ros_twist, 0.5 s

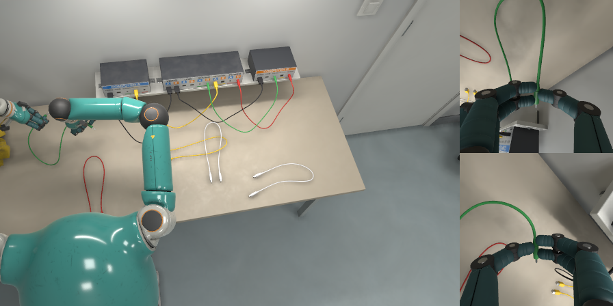R 563 -17 146, 33 -13 -94, 62 -72 31, 2, tips 0 -11 130, 12 7 131, -12 9 132. L 600 142 159, 24 -41 -88, 86 51 -1, 1, tips 0 10 131, 12 -7 131, -12 -9 132. Base. Camera -220 -287 1347, 42 -18 -89, -22 -97 10

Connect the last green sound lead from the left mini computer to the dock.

right_twist: {linear: {x: -0.010, y: -0.070, z: 0.035}, angular: {x: 0.41, y: -0.33, z: -1.13}}
right_gripper: {position: 0.000}
right_thumb: {thumb_x: 0.000, thumb_y: 0.004, thumb_z: -0.004}
right_index: {index_x: 0.000, index_y: -0.004, index_z: -0.002}
right_middle: {middle_x: 0.000, middle_y: -0.002, middle_z: -0.002}
left_twist: {linear: {x: -0.033, y: -0.059, z: 0.029}, angular: {x: -0.20, y: 0.11, z: 0.61}}
left_gripper: {position: 0.000}
left_thumb: {thumb_x: 0.000, thumb_y: 0.000, thumb_z: 0.000}
left_index: {index_x: 0.000, index_y: 0.000, index_z: 0.000}
left_middle: {middle_x: 0.000, middle_y: 0.000, middle_z: 0.000}
cmd_vel: {linear: {x: 0.000, y: 0.000}, angular: {z: 0.000}}
